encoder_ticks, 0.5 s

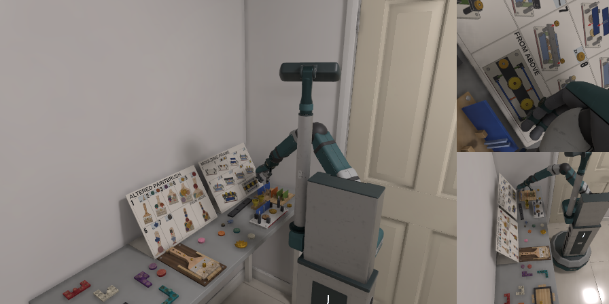R joints -65 40 90 8 -33, 354 605 83, 37 0 -93, -1 100 0, 22, tips 15 28 125, 24 65 126, 6 65 125. Torso joints 614. Base. Camera -1106 -306 870, 73 59 -33, 62 -78 -3
1313,2506,3069,2141,1670,22,15,28,125,24,65,126,6,65,125,614,0,0,2048

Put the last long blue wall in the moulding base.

1312,2538,3076,2096,1672,22,15,28,125,24,65,125,6,65,125,614,0,0,2048
